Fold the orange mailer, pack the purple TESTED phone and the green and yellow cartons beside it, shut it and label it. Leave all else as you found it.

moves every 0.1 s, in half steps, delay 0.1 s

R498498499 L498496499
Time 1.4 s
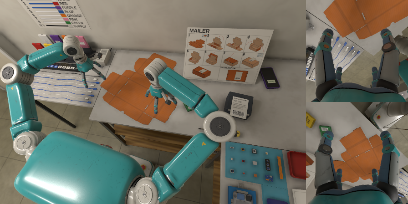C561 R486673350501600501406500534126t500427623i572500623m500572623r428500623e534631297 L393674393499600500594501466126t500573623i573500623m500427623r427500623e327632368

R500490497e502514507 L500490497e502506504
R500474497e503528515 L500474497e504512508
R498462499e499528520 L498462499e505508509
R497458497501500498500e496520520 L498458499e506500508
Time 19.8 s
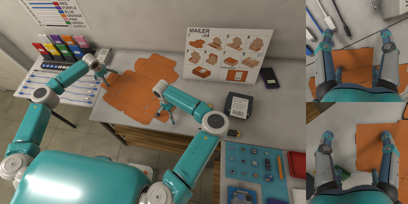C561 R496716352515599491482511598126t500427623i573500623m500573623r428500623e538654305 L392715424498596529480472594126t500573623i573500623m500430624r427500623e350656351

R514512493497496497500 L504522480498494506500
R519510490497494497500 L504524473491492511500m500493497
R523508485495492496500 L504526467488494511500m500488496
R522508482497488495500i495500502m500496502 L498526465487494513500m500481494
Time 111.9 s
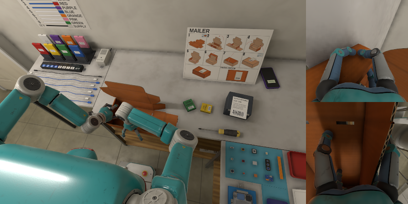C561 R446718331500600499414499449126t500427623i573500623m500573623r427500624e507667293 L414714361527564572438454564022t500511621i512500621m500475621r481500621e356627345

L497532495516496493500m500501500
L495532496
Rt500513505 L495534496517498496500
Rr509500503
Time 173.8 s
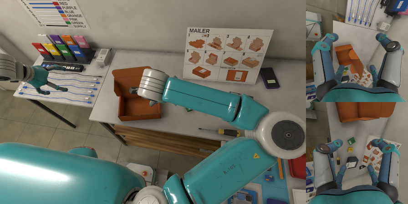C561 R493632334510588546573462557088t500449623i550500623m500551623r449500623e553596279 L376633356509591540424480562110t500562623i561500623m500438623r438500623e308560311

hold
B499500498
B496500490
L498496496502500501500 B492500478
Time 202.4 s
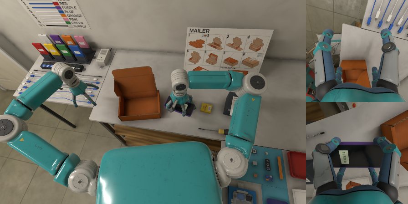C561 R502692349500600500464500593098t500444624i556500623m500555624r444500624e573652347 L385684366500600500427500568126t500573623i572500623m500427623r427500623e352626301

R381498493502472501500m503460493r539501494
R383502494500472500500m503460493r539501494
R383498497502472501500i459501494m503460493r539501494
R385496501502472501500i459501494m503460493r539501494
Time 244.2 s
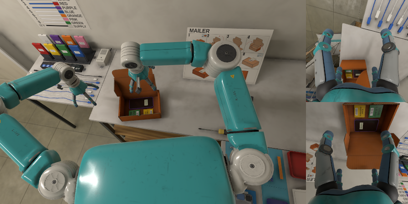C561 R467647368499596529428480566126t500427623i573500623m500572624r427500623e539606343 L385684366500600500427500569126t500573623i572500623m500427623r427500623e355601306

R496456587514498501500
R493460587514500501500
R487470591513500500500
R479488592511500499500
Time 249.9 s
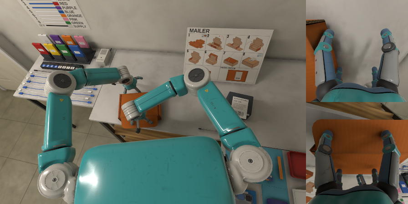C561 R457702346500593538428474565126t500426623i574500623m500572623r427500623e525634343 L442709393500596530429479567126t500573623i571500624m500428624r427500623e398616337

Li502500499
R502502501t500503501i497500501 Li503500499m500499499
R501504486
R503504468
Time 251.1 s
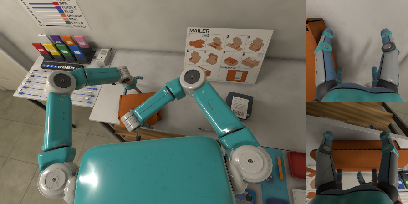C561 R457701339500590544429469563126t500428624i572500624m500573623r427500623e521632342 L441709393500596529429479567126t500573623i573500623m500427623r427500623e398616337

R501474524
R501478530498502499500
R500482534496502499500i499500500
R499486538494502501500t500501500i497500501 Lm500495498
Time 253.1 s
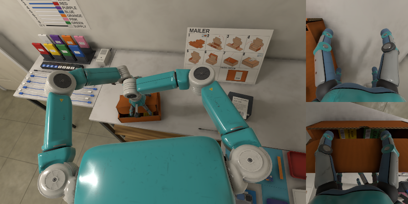C561 R456697356500599515429489569126t500428623i573500624m500572623r428500623e528634344 L441709393500596529428479567126t500573623i573500623m500423621r427500623e398616337

R502514478480500502500e500516500 Lm500499500
R502516478476500501500t500501501i496500501e503512500 Lm500501501
R501516483477502499500t500501501r518500505e501518498 Lm500504502
R501518486479502501500i496500501r519500505 Lm500505502
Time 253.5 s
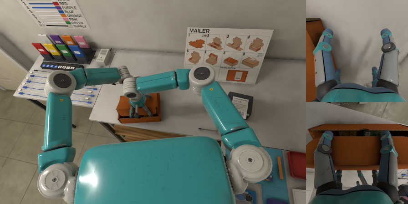C561 R457697354500600509428494570126t500426623i573500623m500574623r426500623e528634344 L442709393500596529429479567126t500573623i573500623m500422621r427500623e398616337

R502518488482500500500i496500501
Rr520500505 Lm500503501
Rt500503501
Rm500483505r521500505 Lm500501501
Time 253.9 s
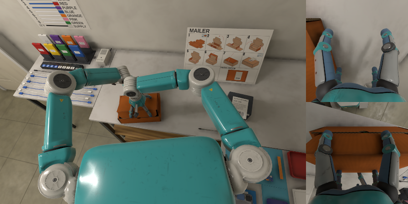C561 R457698353500600506429496570126t500426623i573500623m500574622r426500622e528635344 L442709393500596529429479567126t500573623i573500623m500427623r427500623e398616337

Rt500504501r521500506
Ri495500502m500483506
R502514488487500500500m500482506r522500507
R500514487490500500500
Ri495500502
R499514486484502500500t500504502
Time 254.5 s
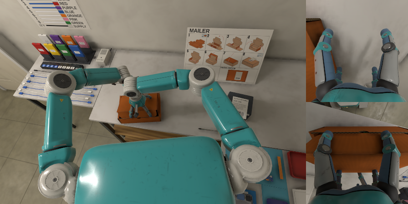C561 R456698353500600507429495570126t500427623i573500623m500574623r426500623e528635344 L442709393500596529429479567126t500573623i573500623m500427623r427500623e398616337

R499516486480502499500r523500506
R500516487479500501500i495500502
R500518487479500501500m500481505
R500518487r524500507
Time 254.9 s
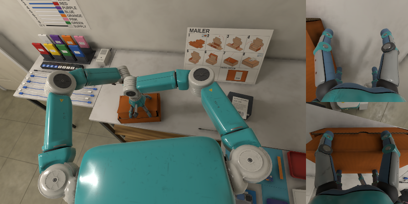C561 R456698353499600503429498571126t500428623i573500623m500574623r425500622e528636344 L442709393500596529429479567126t500573623i573500623m500427623r427500623e398616337

Rt500503501r525500507
Rm500480506
Rr526500507
Rt500502501
Rr527500507
L496488502
Rm500479506 L491470505
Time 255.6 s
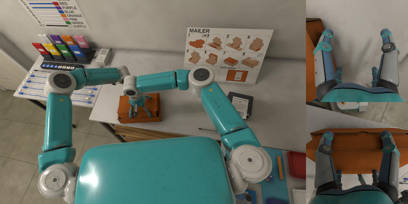C561 R456698353500600502429498571126t500427623i573500623m500574623r425500622e528636344 L442709393500596529429479567126t500573623i573500623m500427623r427500623e398616336

Rr528500507 L474452500496500502500
L451442488492500504500
L432444475488500505500e451454475
Rm500478506r529500507 L427446469485500506500
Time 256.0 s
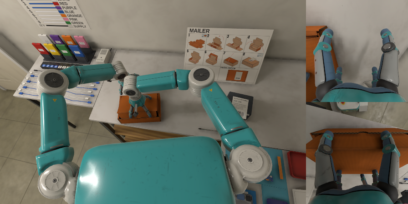C561 R456698353500600502429498571126t500427623i573500623m500574623r425500622e528636344 L434699391498597525429481568126t500573623i573500623m500427623r427500623e390608333

L435450457485500506500
Rr530500507 L445456441485500506500
L459460427486500504500
L473468416487500503500e461460463
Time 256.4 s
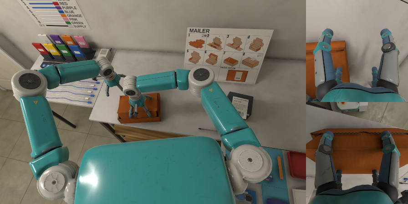C561 R456698353500600502429498571126t500427623i573500623m500574623r425500622e528636344 L420689380494599515430485569126t500573623i573500623m500427623r427500623e378600325

Rm500477506r531500507 L485480420490500502500e474464468
L497496435492500501500
L504512454493500502500
Rr532500507 L512524473
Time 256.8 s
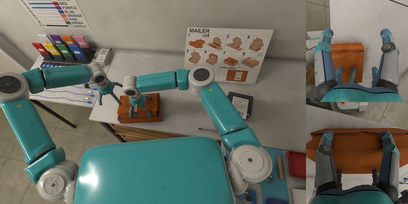C561 R456698353500600502429498571126t500427623i573500623m500574623r426500622e528636344 L418686364493599508430489570126t500573623i573500623m500427623r427500623e374595320

L511526486
Ri495500503 L505522491
Rm500476506 L501520493
Ri494500503r532500506 L501520493
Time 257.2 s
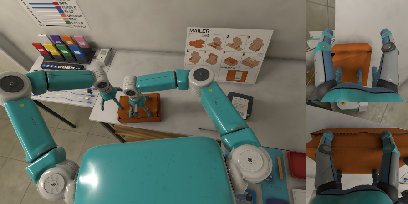C561 R456698353500600502429499571126t500427623i574500623m500573623r426500623e528636344 L420691361492599507430489570126t500573623i573500623m500427623r427500623e375597322

R500514490484500500500r532500506 L501522493
Ri493500502m500482504 L499522492
Rt500499499i501500499m500505499r510500501 L499520492
Rt500498499i504500498m500513497r501500500 L499518494
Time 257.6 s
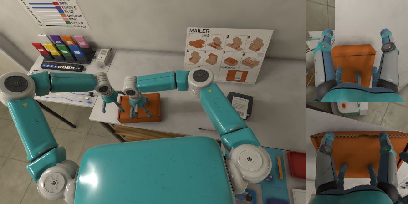C561 R456700352500600497429503570110t500430624i567500626m500553628r451500629e528637343 L420697360492599507430489570126t500573623i573500623m500427623r427500623e376600324

Rm500517496r495500500 L500518497
Rm500514496r491500499 L501518498e509506508
Ri502500499m500509497r487500498 L501514498
Rr483500497 L501506498
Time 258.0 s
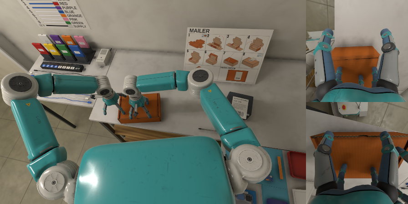C561 R456699351500600496429503570126t500428623i572500624m500569625r449500628e527638343 L420701359492599507430489571126t500573623i573500623m500427623r427500623e377602325

Rr481500496 L498502499
Rr483500495
Rr487500495
Rr490500495 Lm500501500
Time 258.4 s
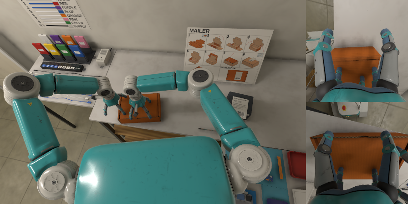C561 R456700351500600495429504570126t500427623i573500623m500572623r429500625e528638343 L420702359493599507430490570126t500573623i573500623m500426623r427500623e377602325

Rr498500499
R498494499r502500501 L500494497
R500486497 L500484497
R503472497r503500501 L495466503
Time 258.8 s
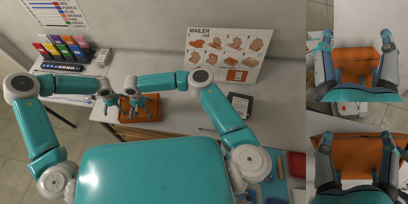C561 R456700351500600495429504570126t500427623i573500623m500572623r425500623e528638343 L420701359492599507430490570126t500573623i573500623m500427623r427500623e376601325

R509458495 L486444514
R523448491 L477438528
R540444486 L468446541
R539454488 L466458544
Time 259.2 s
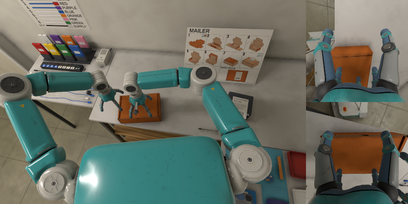C561 R460691350500600495429503570126t500427623i573500623m500572623r428500623e534632345 L416690364492599507430489570126t500573623i573500623m500427623r427500623e372597321

R520478491 L471468538e494494492
R504494495 L474476528
L482480522
L490488512
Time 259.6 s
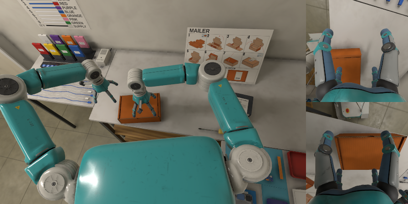C561 R464687349500600495429504570126t500427623i573500623m500572623r428500623e536631346 L410684372493599507430490570126t500573623i573500623m500427623r427500623e371597319

hold
hold
L501496498
hold
R501494498 L501494498e493504499
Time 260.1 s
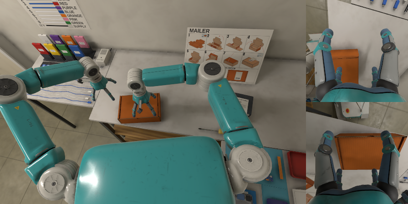C561 R464687349500600495429504570126t500427623i573500623m500572623r428500623e536631346 L409683373492599507430489570126t500573623i573500623m500427623r427500623e371597319

R500482497e501498498 L500484497e478516498
R500468497e501496496 L498468499e471518497
R500456497e499486494 L498456499e471510497
R498446499e499476494 L501446498e477500497
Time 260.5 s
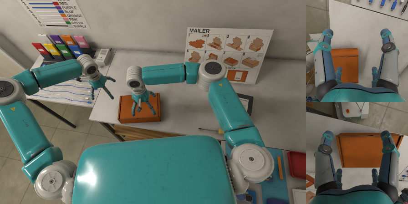C561 R464680349500600495429504570126t500427623i573500623m500572623r428500623e536629345 L409677373492599507430489570126t500573623i573500623m500427623r427500623e366600319

R500446497e498474496 L500446497e483494496
R501456498e500474497 L498454499e487490497
R501462498e500474497 L498460499e491486498
R498464499e498476496 L501464498e493486499
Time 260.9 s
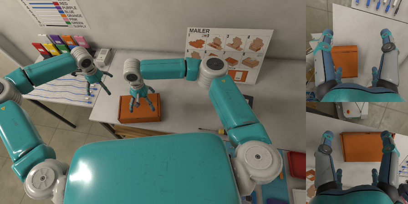C561 R464670349500600495429504570126t500427623i573500623m500572623r428500623e536623344 L409667373492599507430490570126t500573623i573500623m500427623r427500623e363597318

R498462499e498476496 L501462498e494486501
R500462497e500474497 L501462498e494484501
R501462498e500474497 L500460497e494486498
R501462498e500478497 L501462498e494488498
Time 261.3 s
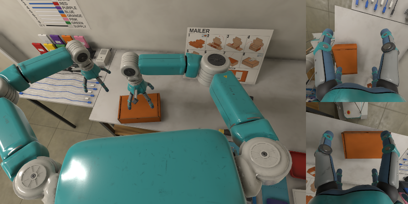C561 R464663349500600495429504570126t500427623i573500623m500572623r428500623e536617344 L409659373492599507430489570126t500573623i573500623m500427623r427500623e362594318

R500466497e498482496 L500468497e496492499
R500466497e498482496 L498468499e494496501
R501472498e499486494 L501472498e494500501
R500484497e499496494 L501484498e497508500
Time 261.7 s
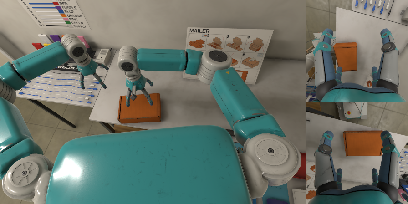C561 R464656349500600495429504571126t500427623i573500623m500572623r428500623e535613343 L409653373492599507430490571126t500573623i573500623m500427623r427500623e361593318

Re498504496 L501494498500498500500e498512499
L498498499
R500496500
L500496497
